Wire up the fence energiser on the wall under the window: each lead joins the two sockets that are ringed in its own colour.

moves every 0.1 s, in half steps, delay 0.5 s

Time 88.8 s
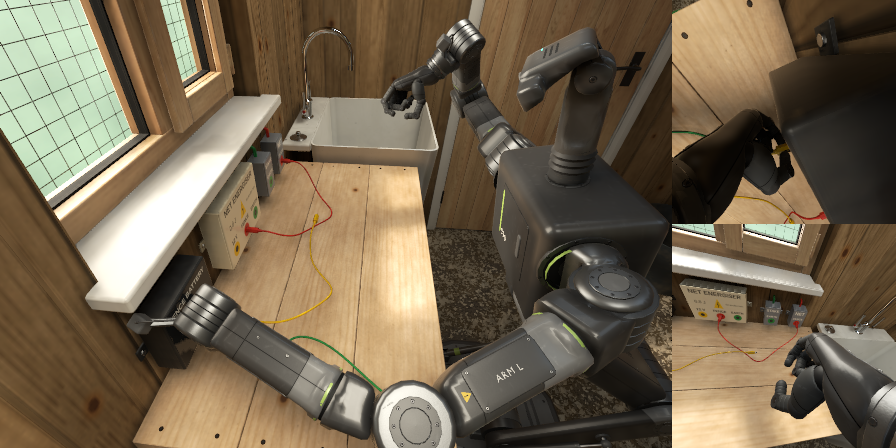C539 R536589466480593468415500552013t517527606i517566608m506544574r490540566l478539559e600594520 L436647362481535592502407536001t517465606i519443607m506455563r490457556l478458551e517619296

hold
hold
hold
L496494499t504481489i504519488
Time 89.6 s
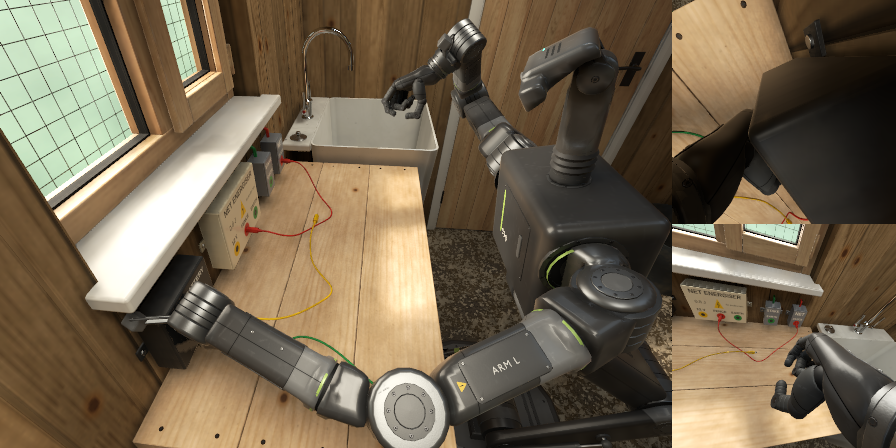C539 R537589466480593468415499552013t517527607i517566608m506544574r490540566l478539559e600594520 L434647363481535592502407536001t516465605i518442607m506455563r490457556l478458551e516618299

L542494487t499502500i500499499
L548488472t499505500i499495499m500501502r500501501l500501501e527500447
L547484464498502501500t500506501i499493500m500501506r500501502
L555480474494510500500t501504500m500502507r500502506l501502505
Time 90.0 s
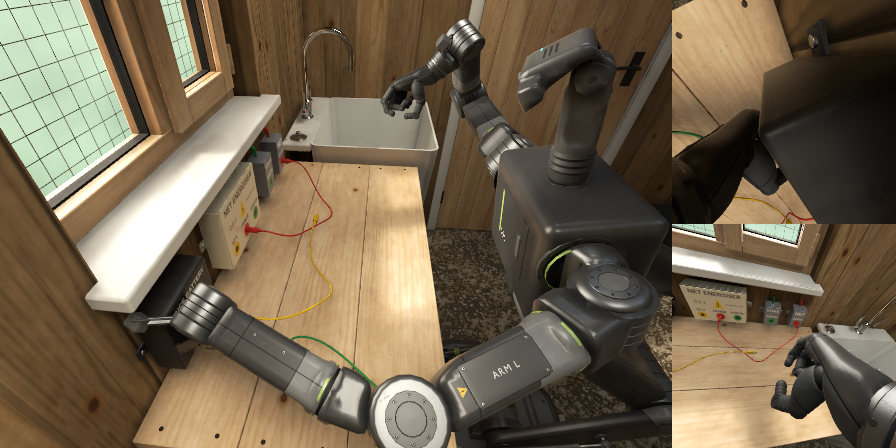C539 R536589466480593468415500552013t517527607i517566608m506544574r490540566l478539559e600594520 L434647363481535592503407536004t517467607i518441608m506455563r490457556l478458551e517619297

L566476498486520502500m500501507r500501504l501501504
L570474530477530505500m500500506r500502504l501502504
L570476553469538508500r500502503l501501504
L562480575466544511500r500501503
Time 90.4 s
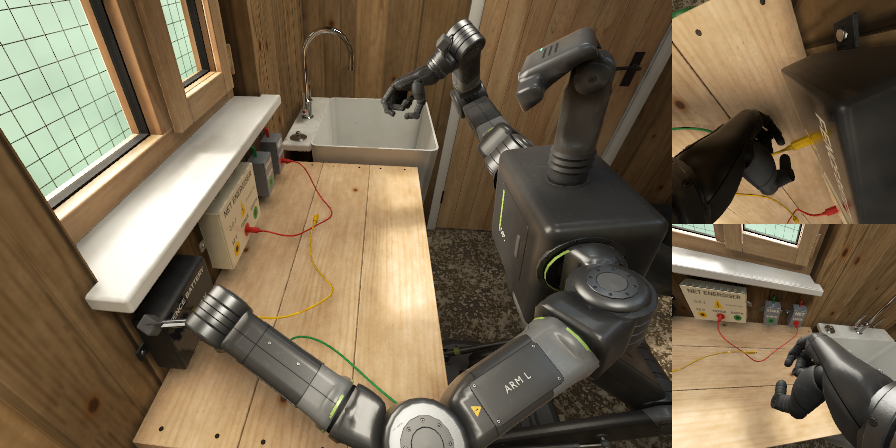C539 R536589466480593468415500552013t517527607i517566608m506544574r490540566l478539559e600594520 L442646359481535592503407536010t516471606i518436607m506456565r490458557l478459551e521619288

L554484584465548515500l500499503
L547488588466548519500r500500502l500500501e465466562
L542490592469548522500r500500502l500500501
L537490595472548526500
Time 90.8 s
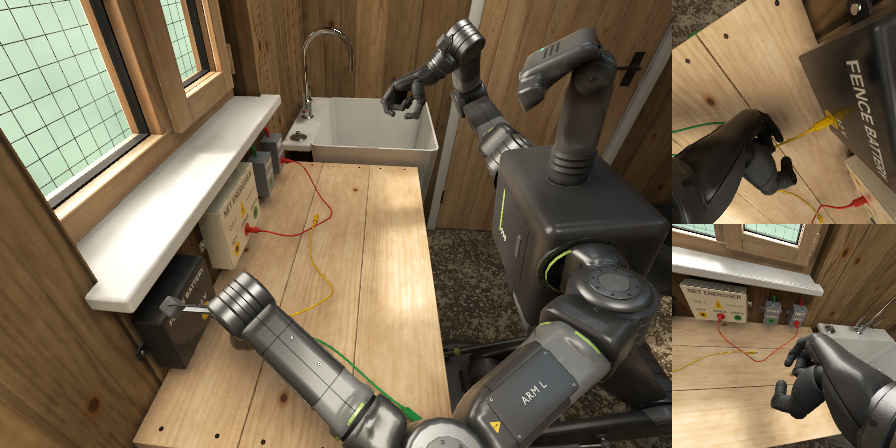C539 R536589466480593468415500552013t517527607i517566608m506544574r490540566l478539559e600594520 L455642362495547588513413547013t517473606i517433608m506457573r490460562l479461557e522616285

L531494597473548528500r500499501
L526496601476548529500
L523500604478548530500
L519502605483546533500e483480583
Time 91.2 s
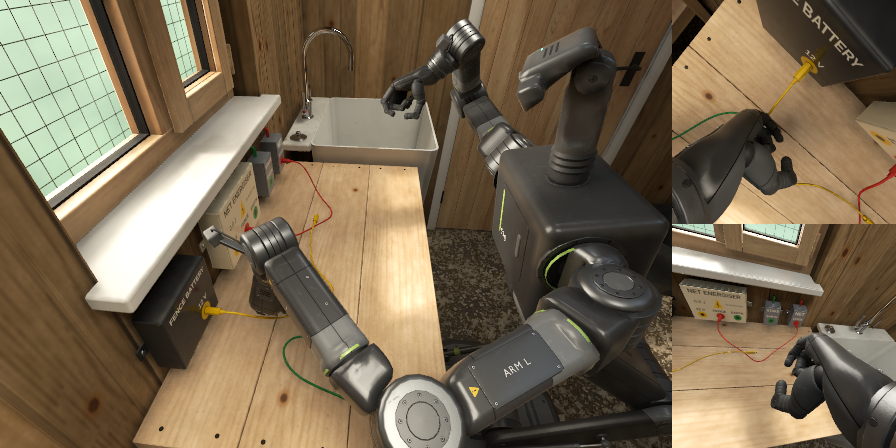C539 R536589466480593468415500552013t517527607i517566608m506544574r490540566l478539559e600594520 L464641376512563576535425557013t517473606i517433608m506457574r490461565l478461559e517612293

L518504610486546534500e488482581
L517506612490546535500e493486582
L518510614492546534500e496494585
L516514617496546535500e499502582
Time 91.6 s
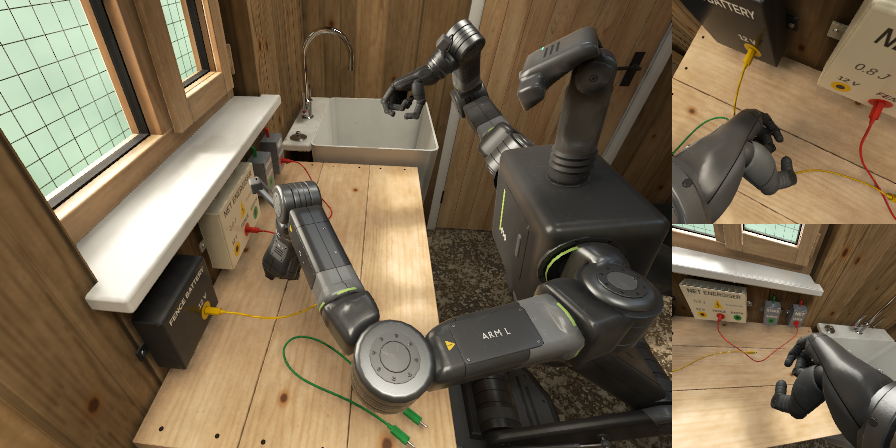C539 R536589466480593468415500552013t517527607i517566608m506544574r490540566l478539559e600594520 L471641396521580557567446551013t517473606i517433608m506457574r490460566l479461560e511606311

L518518616498544534500e503508581
L518524616502542533500e508514577
L520530613503540530500e512520576
L518538601505536528500e513526567
